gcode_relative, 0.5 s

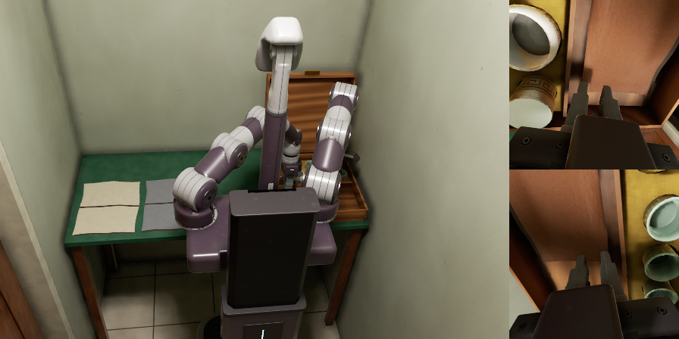R 387 -353 63, -19 0 -98, 98 0 -19, 19. L 389 -180 62, -19 0 -98, -98 0 19, 19. Base. Camera -942 195 1350, 74 -13 -66, -12 -99 6

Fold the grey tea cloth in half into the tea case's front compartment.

T1 G91 G1 X-8.0 Y7.4 Z46.3 A-0.1 B-8.8 C0.4 S34.4
T2 G91 G1 X-8.0 Y7.3 Z45.9 A-0.7 B-9.2 C0.1 S34.2
